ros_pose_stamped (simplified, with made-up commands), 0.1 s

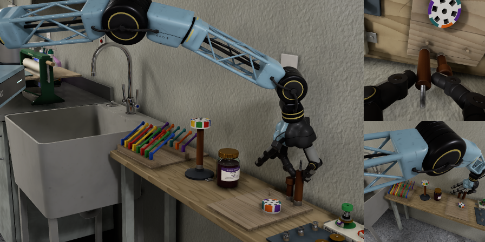R 1021 -113 111, 21 16 -96, -61 79 -1, 22, tips 0 -25 176, 30 125 157, 0 20 178, -30 120 161. Camera 579 -1423 612, 7 96 -25, 100 -7 1
pose: {position: {x: 1.0209, y: -0.1127, z: 0.1115}, orientation: {x: -0.321, y: 0.938, z: 0.040, w: 0.128}}
gripper: {position: 0.0221}
thumb: {thumb_x: 0.0000, thumb_y: -0.0251, thumb_z: 0.1758}
index: {index_x: 0.0303, index_y: 0.1246, index_z: 0.1571}
middle: {middle_x: 0.0000, middle_y: 0.0204, middle_z: 0.1779}
ring: {ring_x: -0.0303, ring_y: 0.1198, ring_z: 0.1613}

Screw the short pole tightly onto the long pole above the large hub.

pose: {position: {x: 1.0210, y: -0.1127, z: 0.1168}, orientation: {x: -0.320, y: 0.938, z: 0.040, w: 0.128}}
gripper: {position: 0.0064}
thumb: {thumb_x: 0.0000, thumb_y: -0.0216, thumb_z: 0.1748}
index: {index_x: 0.0303, index_y: 0.1251, index_z: 0.1569}
middle: {middle_x: 0.0000, middle_y: 0.0139, middle_z: 0.1764}
ring: {ring_x: -0.0303, ring_y: 0.1242, ring_z: 0.1571}
